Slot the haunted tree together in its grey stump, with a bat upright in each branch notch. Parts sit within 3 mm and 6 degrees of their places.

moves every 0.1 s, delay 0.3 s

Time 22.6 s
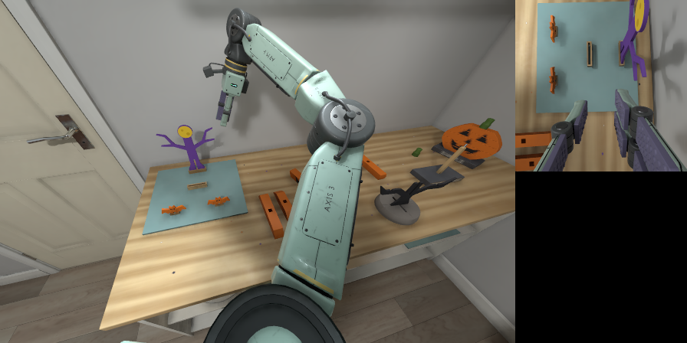C543 R469565388467594493478500598030e535541322 E512543

R454504509500499503500
R464504507500500503500
R476504504
R485504503501500502500
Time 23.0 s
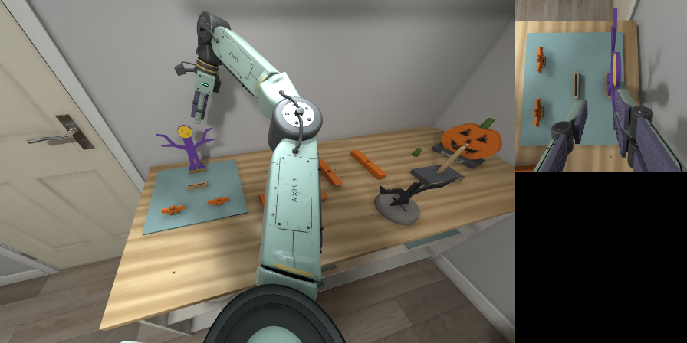C543 R445566393462592491477500597030e515543328 E512543

R493502501
hold
R500499500500500500500
hold
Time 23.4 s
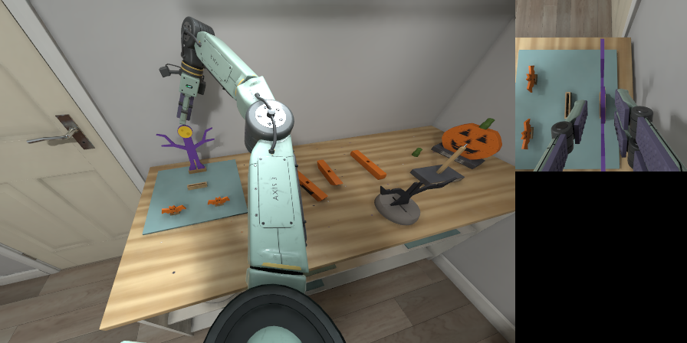C543 R434568395459591491477500597030e505545330 E512543

hold
hold
hold
hold
